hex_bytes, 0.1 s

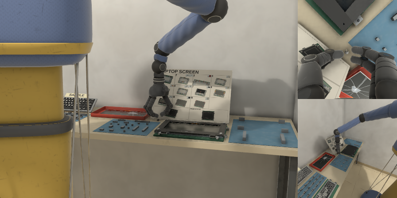R 52 423 1815, 0 100 0, -90 0 -44, 18, tips 0 -21 159, 15 20 160, -15 20 160. Base. Camera 442, 0 18 98, 100 0 0

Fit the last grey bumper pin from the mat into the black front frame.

7DD7FC80A802800991E15800800800800800800800800800800800800
